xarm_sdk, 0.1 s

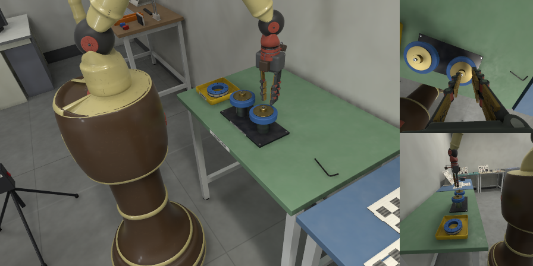R 605 -111 169, 0 0 -100, 62 -79 0, 29. Base. Camera 220 -1014 782, 9 78 -62, 97 -20 -11
arm.set_servo_cartesian([604.6, -111.2, 169.4, 179.8, -0.1, 38.3])
arm.set_gripper_position(187)
base.move(0.0, 0.0, 0.0)

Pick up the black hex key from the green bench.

arm.set_servo_cartesian([624.8, -157.5, 164.4, 179.7, -0.1, 63.0])
arm.set_gripper_position(419)
base.move(-0.1, 0.0, 0.0)
